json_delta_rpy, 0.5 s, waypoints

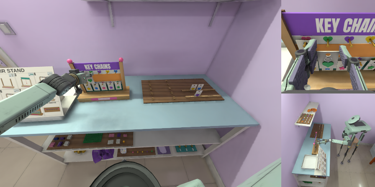R 862 107 238, 90 -28 -35, -30 -95 0, 45. Base. Head -21 42. Camera 235 -30 551, 70 -27 -66, -35 -94 0

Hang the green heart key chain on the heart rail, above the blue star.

{"arm": {"position": {"x": 14.6, "y": -5.1, "z": -1.7}, "rotation": {"roll": 0.2, "pitch": -0.1, "yaw": 0.3}, "grip": 0.35}, "base": {"forward": -0.1, "left": -0.1, "turn_left": 0.0}, "head": {"pan": 0.1, "tilt": 0.0}}
